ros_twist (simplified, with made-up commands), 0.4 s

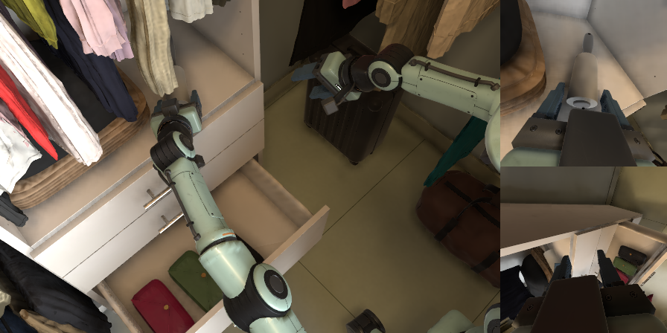R 538 -211 989, 68 21 -70, -61 -37 -70, 51. L 706 19 942, 74 -45 -49, -44 -89 16, 70. Camera 101 248 1804, 39 -26 -88, -61 -79 -4

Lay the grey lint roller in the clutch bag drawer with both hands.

right_twist: {linear: {x: 0.000, y: 0.000, z: 0.000}, angular: {x: 0.00, y: 0.00, z: 0.00}}
right_gripper: {position: 0.051}
left_twist: {linear: {x: 0.000, y: -0.001, z: -0.002}, angular: {x: 0.00, y: 0.00, z: 0.00}}
left_gripper: {position: 0.064}
